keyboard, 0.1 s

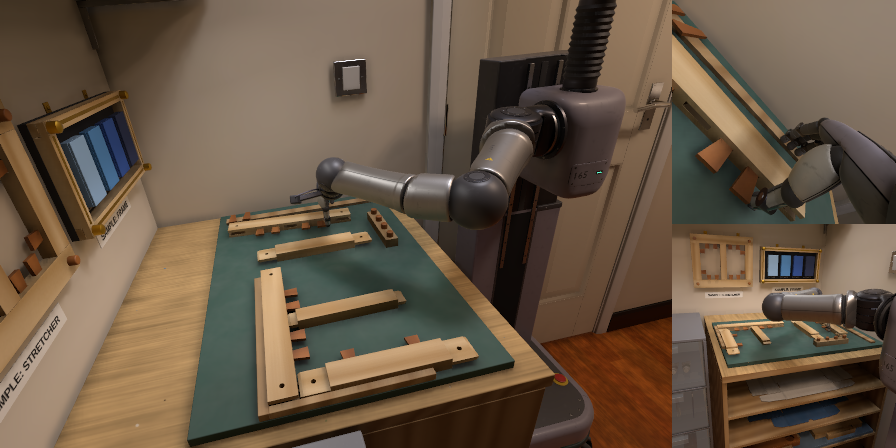R -59 409 847, -4 97 24, -14 -24 96, 68, tips 12 -1 105, 18 79 106, 3 80 106, -11 80 102. Base. Camera 449, -4 46 88, 100 8 0

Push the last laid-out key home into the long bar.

> d1 r3
